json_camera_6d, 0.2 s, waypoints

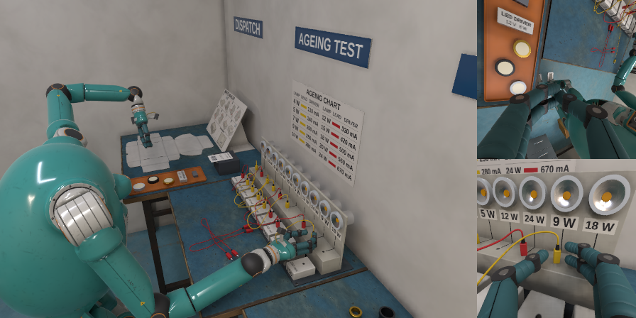R 235 257 1107, 84 -27 48, 54 24 -81, 24, tips 0 -21 145, 12 21 146, -12 20 146. L -405 -67 1480, 27 96 -2, 40 -13 -91, 0, tips 0 5 144, 12 -3 146, -12 -3 146. Base. Camera 824, -3 -89 -45
{"right": {"position": [0.235, 0.257, 1.107], "rotation": [-0.099, -0.933, -0.346, 0.541, 0.241, -0.806], "gripper": 0.024, "thumb": [0.000, -0.021, 0.145], "index": [0.012, 0.021, 0.146], "middle": [-0.012, 0.020, 0.146]}, "left": {"position": [-0.405, -0.067, 1.480], "rotation": [0.877, -0.241, 0.415, 0.395, -0.129, -0.909], "gripper": 0.000, "thumb": [0.000, 0.005, 0.144], "index": [0.012, -0.003, 0.146], "middle": [-0.012, -0.003, 0.146]}, "base": [0.000, 0.000, 0.000]}

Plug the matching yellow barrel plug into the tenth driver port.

{"right": {"position": [0.222, 0.250, 1.098], "rotation": [-0.089, -0.936, -0.340, 0.542, 0.241, -0.805], "gripper": 0.024, "thumb": [0.000, -0.021, 0.145], "index": [0.012, 0.020, 0.146], "middle": [-0.012, 0.021, 0.146]}, "left": {"position": [-0.405, -0.066, 1.480], "rotation": [0.877, -0.240, 0.416, 0.395, -0.129, -0.909], "gripper": 0.000, "thumb": [0.000, 0.004, 0.144], "index": [0.012, -0.002, 0.145], "middle": [-0.012, -0.002, 0.146]}, "base": [0.000, 0.000, 0.000]}
